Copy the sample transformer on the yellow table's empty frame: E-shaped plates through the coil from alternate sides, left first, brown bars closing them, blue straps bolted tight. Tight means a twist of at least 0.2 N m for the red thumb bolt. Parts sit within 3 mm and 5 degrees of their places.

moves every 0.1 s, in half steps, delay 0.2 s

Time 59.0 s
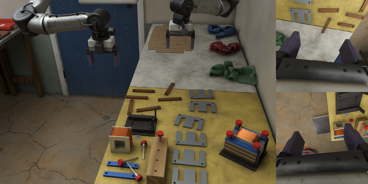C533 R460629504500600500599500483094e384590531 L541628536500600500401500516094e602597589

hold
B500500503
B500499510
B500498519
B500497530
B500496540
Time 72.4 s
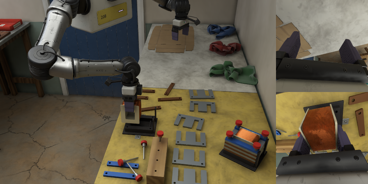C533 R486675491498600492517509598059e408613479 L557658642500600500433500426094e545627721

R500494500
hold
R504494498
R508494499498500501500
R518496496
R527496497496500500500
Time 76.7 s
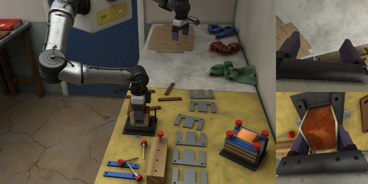C533 R495683489500600500517500599074e416618480 L557658642500600500433500426094e545627721

hold
R498494501
R498486501
R496470500
R496460500500500500520
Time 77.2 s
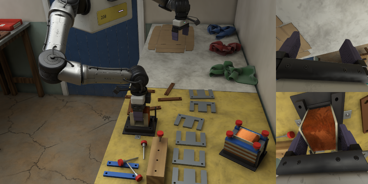C533 R494682489500600499517501599074e415617480 L557658642500600500433500426094e545627721

R507456501500502500500
R522460505500504500500
R552470514499508498500
R576484518498512496500
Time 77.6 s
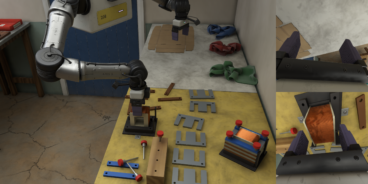C533 R495675489500600499518501598074e416614479 L557658642500600500433500426094e545627721

R596506523500512496500e587512513
R602526522500514496500
R598548522498514496500
R591566521498514495500
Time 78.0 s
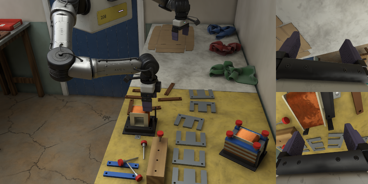C533 R511673493502600499525500597094e432617482 L557658642500600500433500426094e545627721

R579572519498512495500
R567566516500510496500
R546548510500508496500
R528530505498506496500
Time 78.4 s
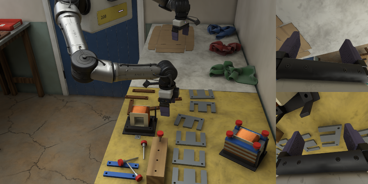C533 R529686497505600498534500594094e448625490 L557658642500600500433500426094e545627721

R512516501
R504506500
hold
hold
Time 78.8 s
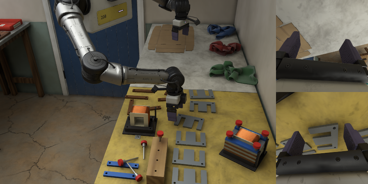C533 R534692498506600497538500593094e452627493 L557658642500600500433500426094e545627721

hold
R500504500
R500512500
R501522502
R501528502
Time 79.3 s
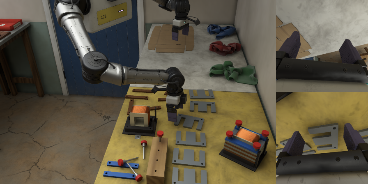C533 R535692498507600497537500593094e452627493 L557658642500600500433500426094e545627721

R501528502
R500524500
R500518500
R500512500
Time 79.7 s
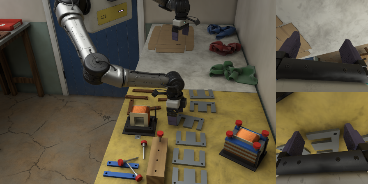C533 R535698498507600497537500593094e453630495 L557658642500600500433500426094e545627721

R500506500
hold
hold
R500500500500500500460
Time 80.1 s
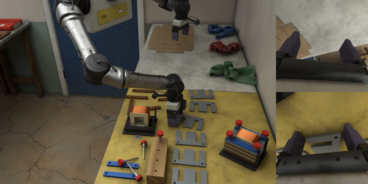C533 R535700498507600497537500593094e453631496 L557658642500600500433500426094e545627721

R500500500500500500460
R500500500500500500460
R500500500500500500460
R500500500500500500460
R500500500500500500490
R500500500500500500490
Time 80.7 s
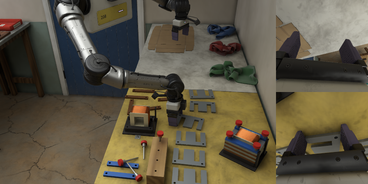C533 R535700498507600497537500593080e453631496 L557658642500600500433500426094e545627721

R500500500500500500490
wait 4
R498494501
R498486501
R492470501e490480483
R486454502
R476438504
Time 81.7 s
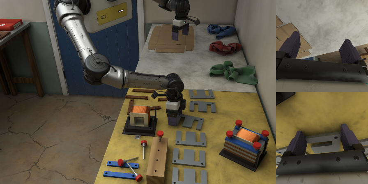C533 R534698499506600497537500593080e452629494 L557658642500600500433500426094e545627721

R467430510
R462424513
R457424513
R454428514
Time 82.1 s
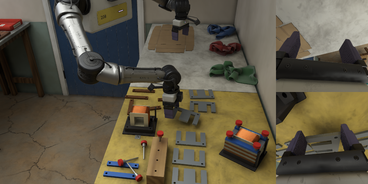C533 R528686500506600497537500593080e445624488 L557658642500600500433500426094e545627721

R447434518500496500500
R433450522500492500500
R421464525502490499500
R408482529501486497500e421484481
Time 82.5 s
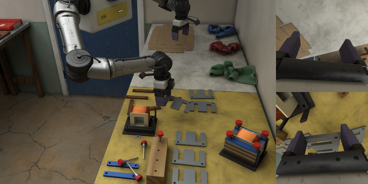C533 R518672504506600497536500593080e435619483 L557658642500600500433500426094e545627721

R398492533499484498500e414486484
R397500534499482498500e412490489
R403506533500484500500e417496496
R418520526500486500500e430498501
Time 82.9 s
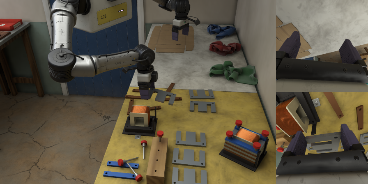C533 R499669510507600498526500596080e418616480 L557658642500600500433500426094e545627721

R438538519500490500500e445506505
R464558512501494497500e467516509
R484570507
R495572502
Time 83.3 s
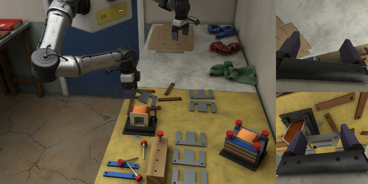C533 R483675515507600499517500598080e407618481 L557658642500600500433500426094e545627721

R500562500
R499546498498498501490
R499530498498500501490
R500512500498500501490
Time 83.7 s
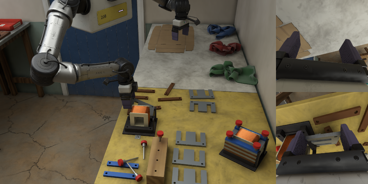C533 R482689515508600499517499599080e406623483 L557658642500600500433500426094e545627721

R500506500
hold
hold
hold
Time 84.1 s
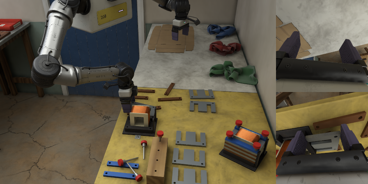C533 R482692515508600499516500599080e406624483 L557658642500600500433500426094e545627721

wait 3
R502498499
hold
hold
R502488499
R502478499
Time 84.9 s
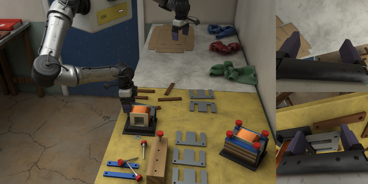C533 R482692515508600499516500599080e407624483 L557658642500600500433500426094e545627721

R502456499499500498500
R502438499500500496500
R505424498499500494500
R511422495499500494500
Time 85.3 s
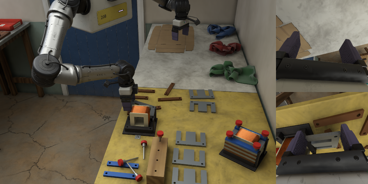C533 R482686515508600498516500599080e406621482 L557658642500600500433500426094e545627721

R530432489499500494500
R554450480499500492500e533480490
R579472471499500492500e554490493
R597486463499500492500e567500498
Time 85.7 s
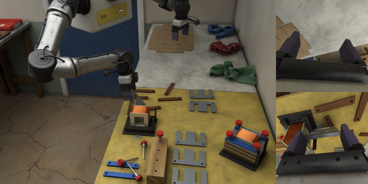C533 R486671514512599498517500599080e409616480 L557658642500600500433500426094e545627721

R606494457497500493500e574506504
R608496453494500492500e578506507
R599504453492500493500e573508511
R588522462497500493460e566512514
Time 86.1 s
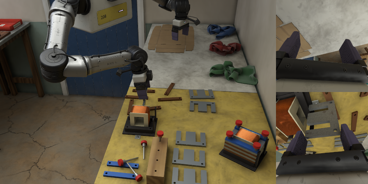C533 R506669507517599499516498599071e423617480 L557658642500600500433500426094e545627721

R558532478499500494460
R525522491498500496460
hold
hold
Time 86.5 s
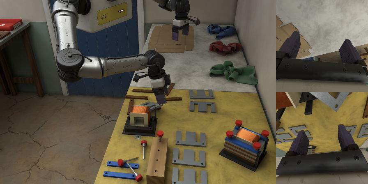C533 R522672500521598497516499599070e433619482 L557658642500600500433500426094e545627721

R498502501500500500460
R501502502500500500460
R500500500500500500460
R499498498500500500466
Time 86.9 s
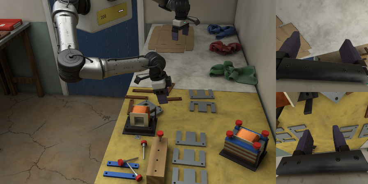C533 R522673500522598496516500599038e433619482 L557658642500600500433500426094e545627721

hold
R500500500
hold
hold
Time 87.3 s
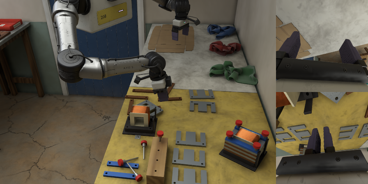C533 R521673500522598496516500599002e433619482 L557658642500600500433500426094e545627721

R497502503500496504500
R494506507500492511540
R491510513498486521540
R484514518498478529540
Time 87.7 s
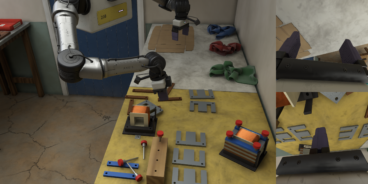C533 R521673500520598497514500599000e434619483 L557658642500600500433500426094e545627721

R477518526498470540540
R472524530498464549540
R469526534493460553540
R468524532490458555533
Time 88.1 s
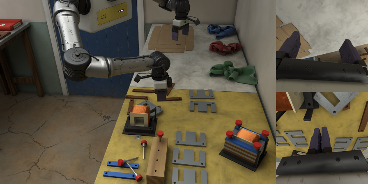C533 R517676505497600497497503600013e443618485 L557658642500600500433500426094e545627721

R468524532486458557500
R470522531484458556500e580490536
R473520528479460551500e587468537
R476518524476462548500e592460544
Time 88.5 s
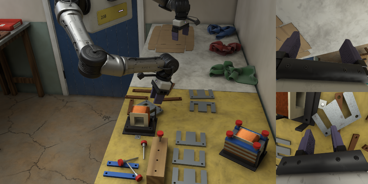C533 R511682511461591484466502594049e457617491 L557658642500600500433500426094e545627721

R480516520479466540500e584460545
R484512518484472532500e567470542
R489506509488482521500e543484531
R492504506493490514500e522498521
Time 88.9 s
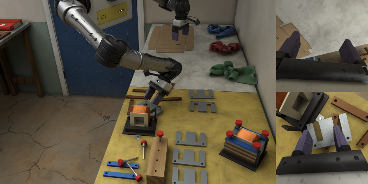C533 R506686516443571459442501581050e474610500 L557658642500600500433500426094e545627721

R497502503497496508500
R499502503499498503500
hold
hold
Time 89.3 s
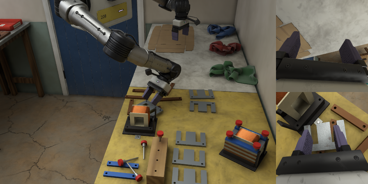C533 R505686517440563451437499577050e478610503 L557658642500600500433500426094e545627721

hold
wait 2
R498500501
hold
hold
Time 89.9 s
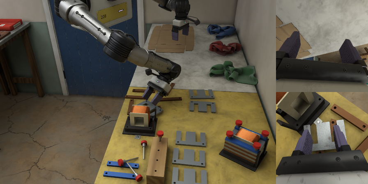C533 R505686518440563451436499577050e477610502 L557658642500600500433500426094e545627721

hold
R500504500501500497500
R499510498
R497518499503502497500
R497524499503502497500
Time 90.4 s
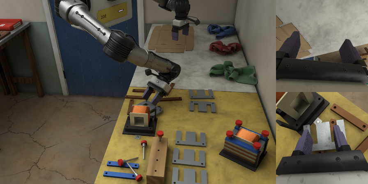C533 R504687517441564451436500577050e477610502 L557658642500600500433500426094e545627721

R498526501503502497500
R498526501
R500520500
R500514500
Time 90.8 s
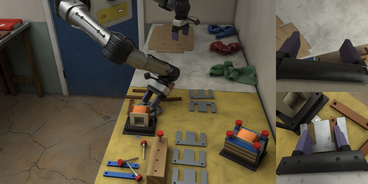C533 R504692517441566453437499578050e476613503 L557658642500600500433500426094e545627721

R500508500
hold
hold
R500500500500500500460
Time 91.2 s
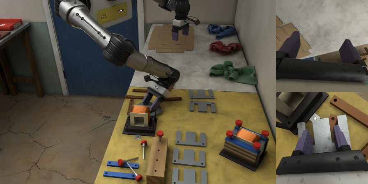C533 R504694517441566453437499578050e476615503 L557658642500600500433500426094e545627721

R500500500500500500460
R500500500500500500460
R500500500500500500460
R500500500500500500490
R500500500500500500490
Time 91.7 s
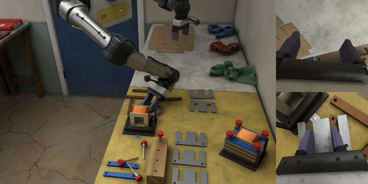C533 R504694517441566453437500578040e476615503 L557658642500600500433500426094e545627721

R500500500500500500490
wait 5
R500490500
R499480498
R498464496500494500500
R493454494500484500500
R487452491500470500500
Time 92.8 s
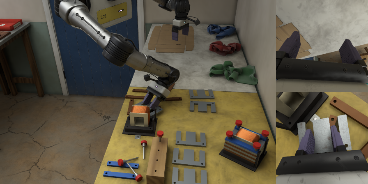C533 R504692517442566453437499578039e475612502 L557658642500600500433500426094e545627721

R478464486498456501500e491452475
R475480483498442501500e494456481
R477494482498436501500e493462484
R483508486500440500500
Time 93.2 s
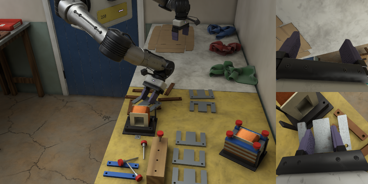C533 R500684515456566440420500559039e474603497 L557658642500600500433500426094e545627721

R489518490501450502500
R494520496499466503500
R500516500498480501500
R503508501500490500500
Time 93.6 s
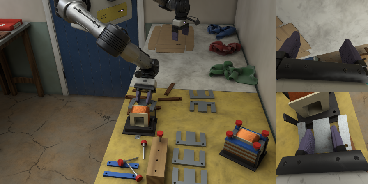C533 R497686512483566427403500523039e472600495 L557658642500600500433500426094e545627721

R502502499
hold
hold
R501500497499500498500
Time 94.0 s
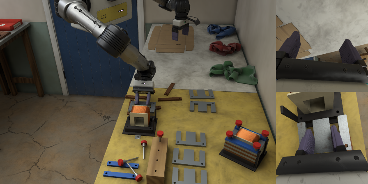C533 R497688512487566426401499517039e473601496 L557658642500600500433500426094e545627721

R501502493
R501502487
R501502482e484508490
R502500479497500499500e478512486
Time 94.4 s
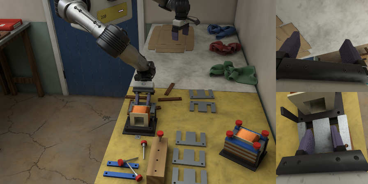C533 R497689511488566426401500517039e472601495 L557658642500600500433500426094e545627721

R501500478e478510486
R502498479
R500498480
R498498481e484500490
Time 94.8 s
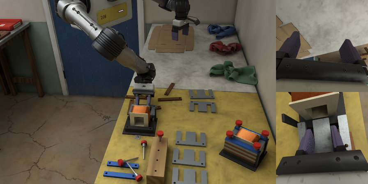C533 R497689506488565425401501517039e468603493 L557658642500600500433500426094e545627721

R497498479e476508487
R497500479e476508487
R497502479e479504488
R498502481e482504490
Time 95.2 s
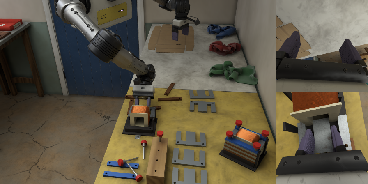C533 R497689502488565425401501517039e464604490 L557658642500600500433500426094e545627721

R497500484e488500492
R500500489
R499500494
hold
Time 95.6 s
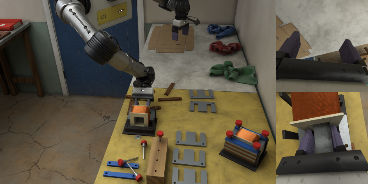C533 R496690499488565425401501517039e462604489 L557658642500600500433500426094e545627721

R500502496502500499511
hold
R500502496499500498500
hold
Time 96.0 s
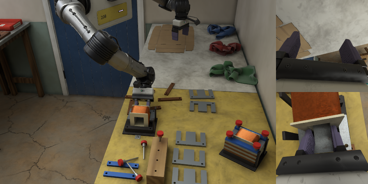C533 R496690499487566426401500517039e461604489 L557658642500600500433500426094e545627721

hold
hold
hold
hold
R499492498
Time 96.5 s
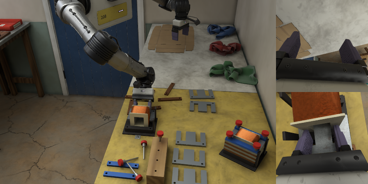C533 R496690499488565425401501517050e461604489 L557658642500600500433500426094e545627721

R498484501504500500500
R500486509517500499500
R503494521532500494500e459494477
R505502535550500490500e436506470
R505508546564500491500e426506468
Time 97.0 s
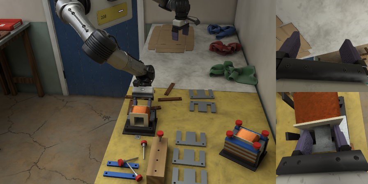C533 R496688500489571431401500517050e457602486 L557658642500600500433500426094e545627721

R507510550572498489500
R509510549571498488500
R509514544563500489500
R506518537551500492500
